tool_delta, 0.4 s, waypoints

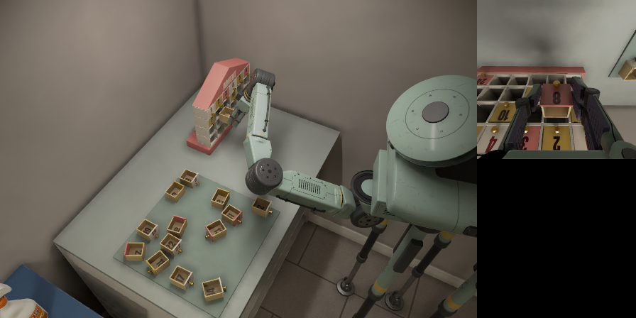R -19 1077 1127, -37 90 20, -48 0 -88, 49. Base. Camera 1255, -1 76 65, 100 1 0

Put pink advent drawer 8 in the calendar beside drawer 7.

R494500502500499500491 B500500500
